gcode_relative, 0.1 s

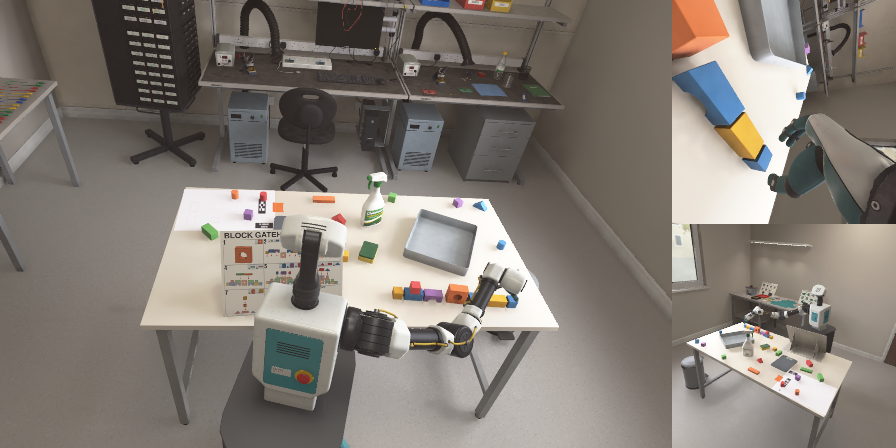R 576 -696 74, 14 -55 -82, 97 24 0, 52, tips 15 14 124, 24 80 125, 7 80 125, -10 40 66, -21 40 59. Base. Camera -663 -133 1256, 77 8 -63, 19 -98 10

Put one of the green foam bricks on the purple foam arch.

G91 G1 X-1.7 Y3.8 Z3.7 A0.9 B0.3 C0.2 S51.5
